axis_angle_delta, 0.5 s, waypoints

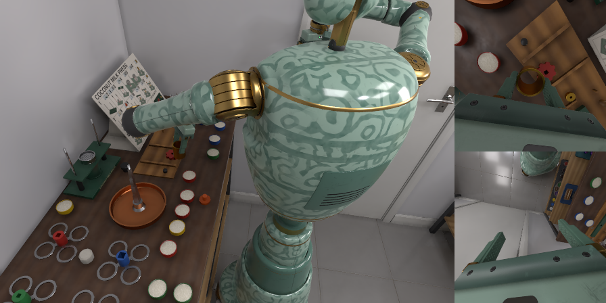R 404 -198 401, 0 0 -100, 0 100 0, 110. L 386 339 93, -6 25 -97, 97 25 0, 51. Base. Camera -535 432 892, 71 -23 -67, -28 -96 4

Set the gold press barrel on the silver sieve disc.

right position: 0.0 0.0 0.0
left position: 0.5 18.9 5.9; rotation: 0.04 0.04 1.00 6.1; gripper: 4.0
base: 0.0 0.0 0.0
